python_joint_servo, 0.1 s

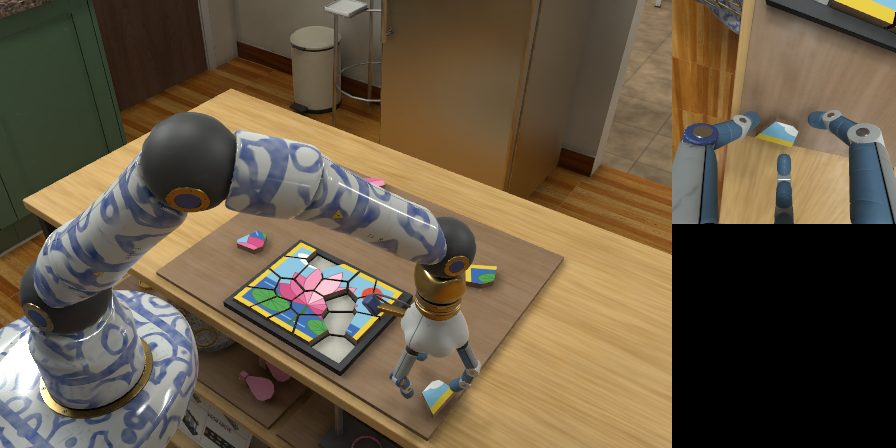R joints 77 37 32 97 -22 52 -22, 336 -408 53, 2 2 -100, 97 -25 1, 63, tips 0 -40 147, 34 19 146, -34 20 147. Torso joints 504. Base. Camera -230 -684 828, 62 48 -62, 60 -80 -2
arm.servo_j([1.350, 0.638, 0.550, 1.700, -0.390, 0.913, -0.392])
arm.gripper.move(0.063)
arm.move_thumb(0.000, -0.040, 0.147)
arm.move_index(0.034, 0.019, 0.146)
arm.move_middle(-0.034, 0.020, 0.147)
torso.move(0.504)
base.move(0.000, 0.000, 0.000)

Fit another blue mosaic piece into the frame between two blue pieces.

arm.servo_j([1.327, 0.664, 0.518, 1.666, -0.409, 0.905, -0.318])
arm.move_index(0.034, 0.020, 0.146)
